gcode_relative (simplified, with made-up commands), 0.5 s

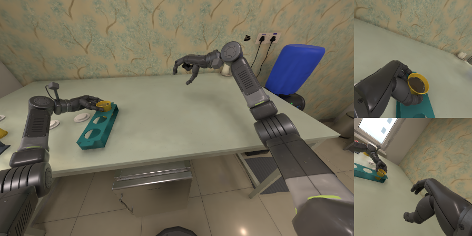R 635 -112 1227, 31 44 -85, 49 69 53, 62, tips 15 8 124, 24 85 125, 6 85 125, -10 40 66, -21 39 60. L 685 315 1071, 11 -86 -50, -99 -14 2, 37, tips 16 -7 124, 15 -76 126, 6 -42 67, -10 -41 61, -21 -40 55. Base. Head -8 38. Camera 88 -11 1429, 77 -11 -63, -14 -99 0

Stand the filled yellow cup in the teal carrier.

T1 G91 G1 X0.7 Y-0.2 Z-0.5 A0.0 B0.0 C0.0 S61.6
T2 G91 G1 X0.3 Y0.0 Z-0.2 A0.0 B0.0 C0.0 S58.2
T2 M100 (thumb) -0.1 16.1 -0.1
T2 M100 (index) -0.3 -29.2 -0.4
T2 M100 (middle) 0.0 -1.3 7.2
T2 M100 (ring) 0.1 -0.7 1.6
T2 M100 (little) -0.3 0.0 2.1
